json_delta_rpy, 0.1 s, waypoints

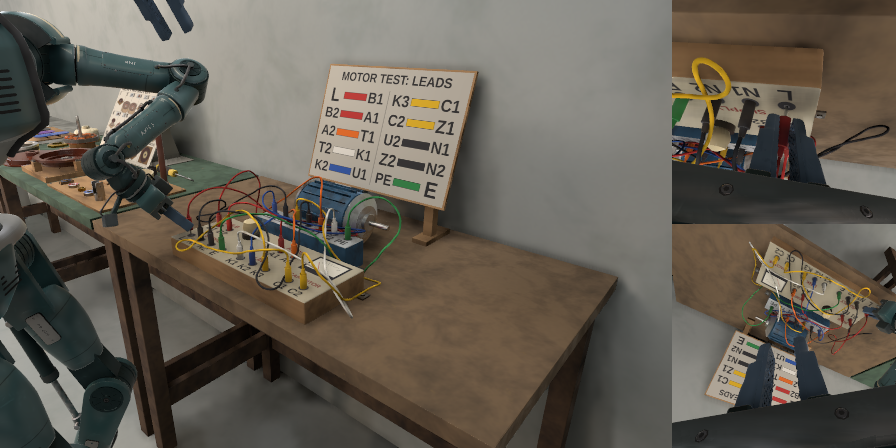R 426 -195 469, 35 34 -87, -93 19 -31, 20. L 338 135 75, 59 31 -75, -46 89 1, 11. Base. Camera 556 -858 456, 11 92 -37, 99 -11 0

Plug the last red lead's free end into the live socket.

{"right": {"position": {"x": 0.1, "y": 0.5, "z": -0.4}, "grip": 0.19}, "left": {"position": {"x": 0.5, "y": 0.2, "z": -14.3}, "rotation": {"roll": -0.5, "pitch": 0.1, "yaw": 0.0}, "grip": 0.00}, "base": {"forward": 0.0, "left": 0.3, "turn_left": 0.0}}
